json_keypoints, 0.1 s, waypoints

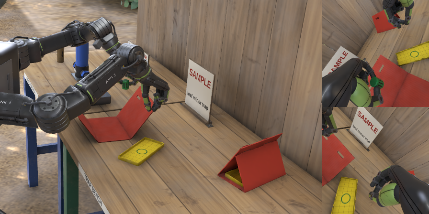R 579 99 182, 0 0 -100, 68 73 0, 4, tips 16 38 125, 23 62 126, 6 51 126, -10 40 66, -21 39 60. L 446 275 175, 0 0 -100, -100 -2 0, 10, tips 18 -29 107, 19 -63 108, 6 -45 63, -10 -43 56, -22 -42 51. Base. Camera 842 -1347 823, -15 91 -40, 98 19 7
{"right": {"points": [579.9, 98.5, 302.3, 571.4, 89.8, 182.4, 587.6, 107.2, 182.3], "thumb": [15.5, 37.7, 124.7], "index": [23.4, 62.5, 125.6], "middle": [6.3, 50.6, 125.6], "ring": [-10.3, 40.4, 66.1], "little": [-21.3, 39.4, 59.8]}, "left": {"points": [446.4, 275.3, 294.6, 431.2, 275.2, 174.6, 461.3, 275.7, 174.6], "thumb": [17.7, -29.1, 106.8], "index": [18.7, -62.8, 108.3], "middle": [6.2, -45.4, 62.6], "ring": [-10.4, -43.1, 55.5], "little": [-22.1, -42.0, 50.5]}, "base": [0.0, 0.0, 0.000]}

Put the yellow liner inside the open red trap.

{"right": {"points": [580.0, 98.4, 302.5, 570.8, 88.7, 182.6, 588.6, 108.1, 182.5], "thumb": [15.0, 32.5, 124.7], "index": [23.4, 63.4, 125.6], "middle": [6.3, 61.1, 125.6], "ring": [-10.4, 40.4, 66.1], "little": [-21.0, 39.5, 59.9]}, "left": {"points": [446.0, 276.3, 294.5, 435.8, 276.3, 174.5, 455.8, 276.6, 174.5], "thumb": [17.3, -33.1, 104.2], "index": [19.0, -55.4, 104.4], "middle": [6.3, -44.7, 63.4], "ring": [-10.7, -43.4, 55.4], "little": [-21.4, -41.0, 51.3]}, "base": [-0.4, 0.4, 0.000]}
